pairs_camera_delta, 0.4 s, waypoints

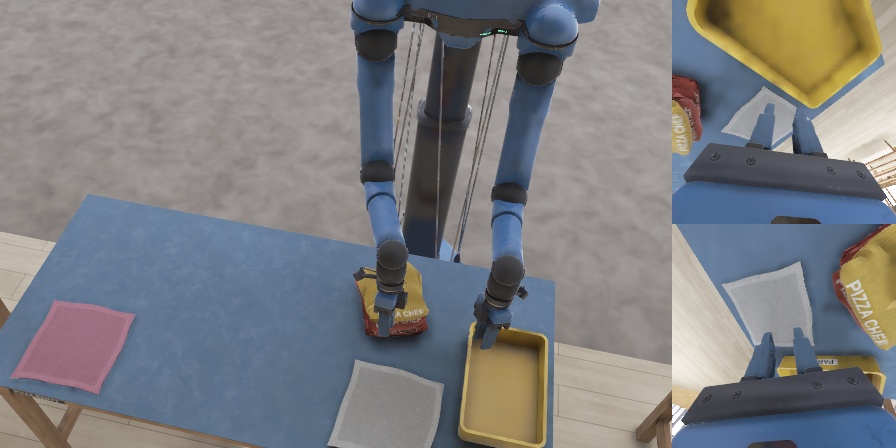R 131 269 1707, -3 87 49, 35 -45 82, 28. L 380 299 1688, -15 84 52, 33 54 -78, 28. Base. Camera 1691, 1 -64 -77

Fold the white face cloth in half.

R: position x=-56 y=-7 z=-20 rotation rx=+16.8 ry=-4.9 rz=-5.4 grip=+1 | L: position x=-85 y=+10 z=-35 rotation rx=+13.2 ry=+22.3 rz=+10.4 | base forward=+0 left=+0 turn_left=+0.0
